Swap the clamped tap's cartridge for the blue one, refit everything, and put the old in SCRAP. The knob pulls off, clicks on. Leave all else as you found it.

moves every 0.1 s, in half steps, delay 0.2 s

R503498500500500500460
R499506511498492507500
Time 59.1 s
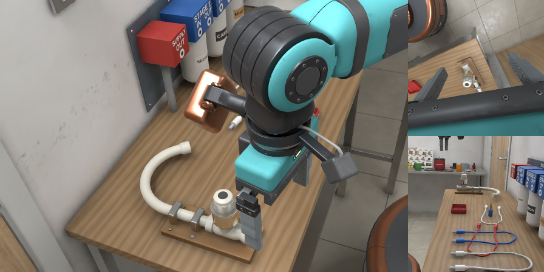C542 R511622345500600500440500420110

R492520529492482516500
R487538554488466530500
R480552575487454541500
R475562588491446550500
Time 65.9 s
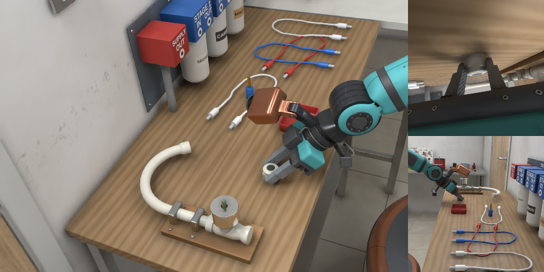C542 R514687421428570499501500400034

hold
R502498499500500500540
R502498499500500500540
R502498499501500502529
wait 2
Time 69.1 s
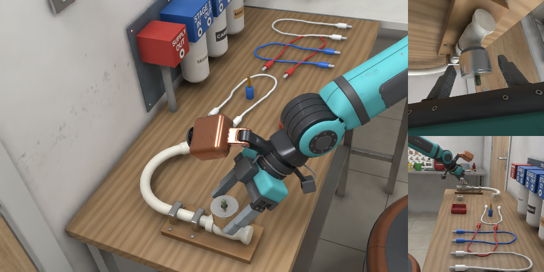C542 R489670382430569482524500403076

R503498500500500500460
R503496500500500500460
R503496500500500500490
R503496500500500500490
R503486500500500500490
R503462500
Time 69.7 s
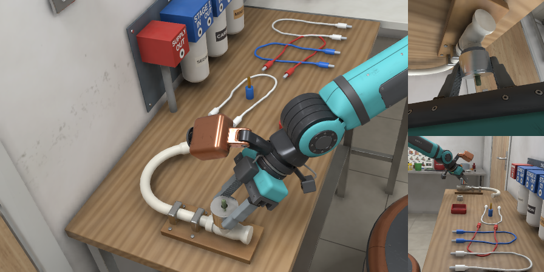C542 R489670382430569482525500403050

R503440500
R503424500
R511426507
R528438519500502500500
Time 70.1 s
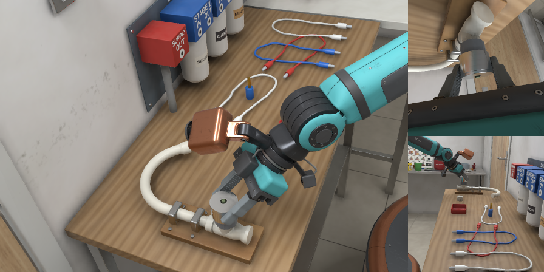C542 R489665382430569482525500403050

R552470533500504500500
R576512547500506500500
R585552553500506500500
R582576552501506502500
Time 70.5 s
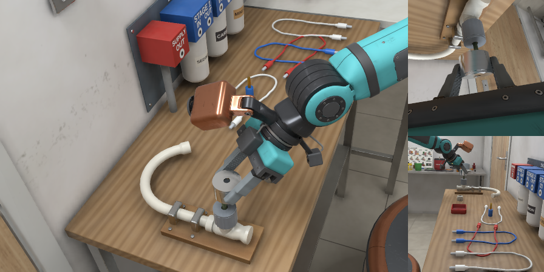C542 R493654385430569483524500403050

R566588542500506500500
R549594530
R531592519
R516590510502502499500
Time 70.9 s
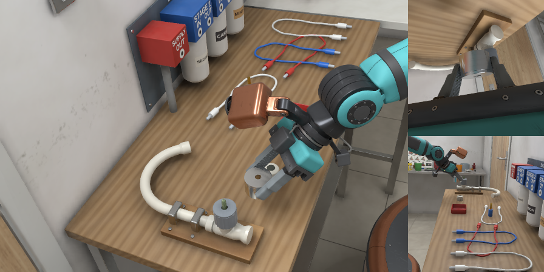C542 R507666394429569485520500402050

R508574504
R504556499
R504532499
hold
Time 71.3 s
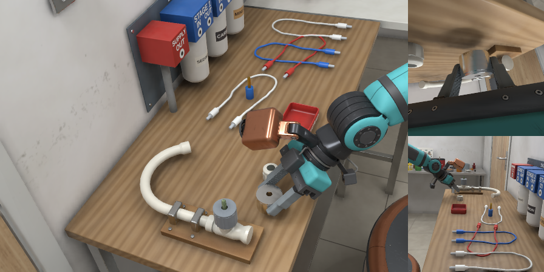C542 R511682397429569486519500402050

hold
R500498500
hold
hold
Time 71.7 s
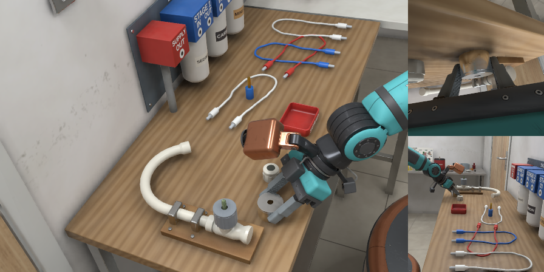C542 R511686396429569487519500402050

R502498499500500500516
hold
hold
hold
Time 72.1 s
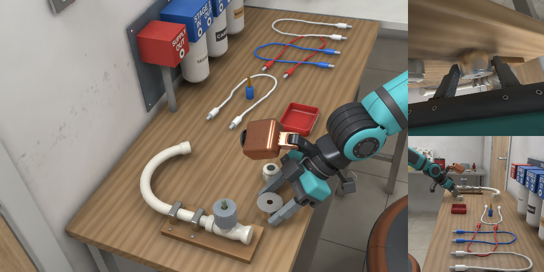C542 R511686397429570487519500402066

R506484501
R514460502
R522432503493506498500
R524414501483518491500
R515412496468536479500
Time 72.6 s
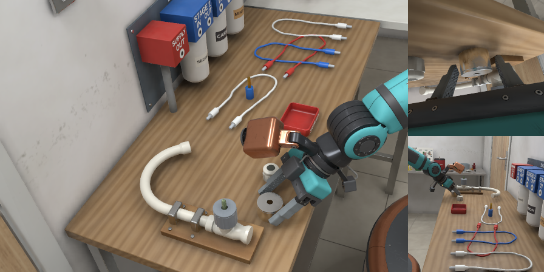C542 R511684397429570487519500402066

R500420490452558469500
R485436484442576459500
R475452481438588454500
R470464478441594455500
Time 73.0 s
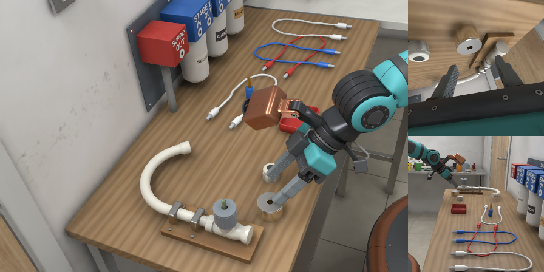C542 R514669396434574487499482402066

R467474478444600455500
R466480476450604456500
R463486479454608455500
R461488477461612457500
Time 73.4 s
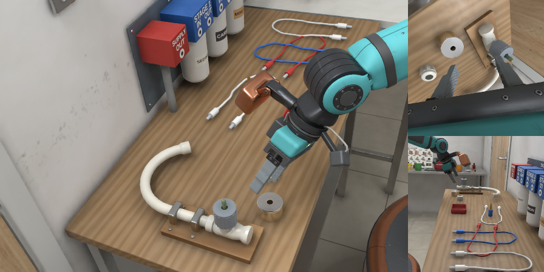C542 R509662393450586490441458431066

R460490478467614458500
R461488477472616461500
R461490477477618462500
R461492477483618462500
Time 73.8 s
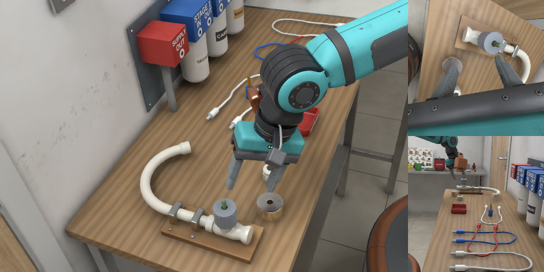C542 R502660389469595494405469497066

R463500479490618462500
R467514480495608468500
R476540486500580477500
R487558493502548486500
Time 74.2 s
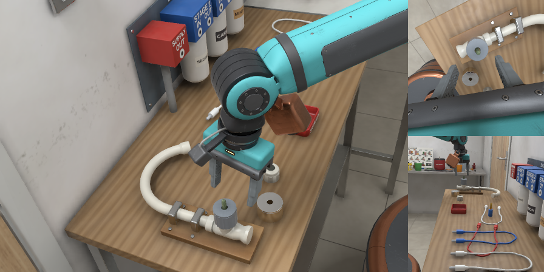C542 R495659385489599498424493565066

R496562498501522494500
R500550500
R503530500
hold
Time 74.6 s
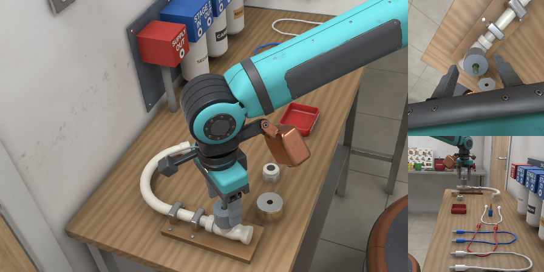C542 R491668383500600500454500589066

hold
hold
R503496500500500500460
R503496500500500500460
